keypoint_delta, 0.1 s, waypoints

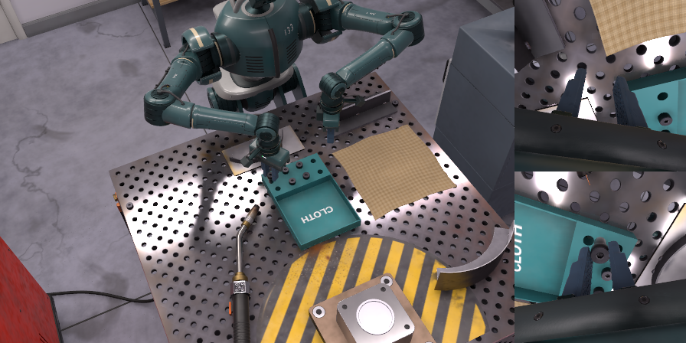R -67 1374 1061, -2 100 0, -82 -1 57, 21. L 123 1389 1219, -1 100 -1, -11 -1 -99, 34. Base. Camera 2322, -6 79 61, 100 8 0

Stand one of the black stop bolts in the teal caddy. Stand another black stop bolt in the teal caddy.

R518514495496500500504500496 L580500569509501502491499502 B500500500
